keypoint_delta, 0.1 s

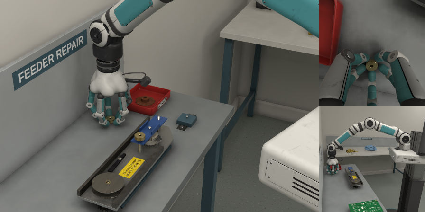R -122 710 1164, 0 100 0, -86 0 -51, 30, tips 0 -23 146, 22 -7 147, 14 19 146, -14 19 147, -21 -7 147. Base. Camera 725, 1 50 87, 100 -2 0

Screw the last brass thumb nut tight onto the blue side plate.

R500500500493500496506500504t500504500i495502500m497496500r503496500l505502500
